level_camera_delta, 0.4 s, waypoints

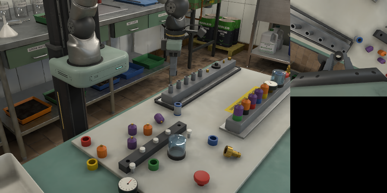R 99 405 936, 0 100 0, -16 0 -99, 27. Camera 542, 0 48 88, 100 0 0

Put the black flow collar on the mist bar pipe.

R524526517500492500473
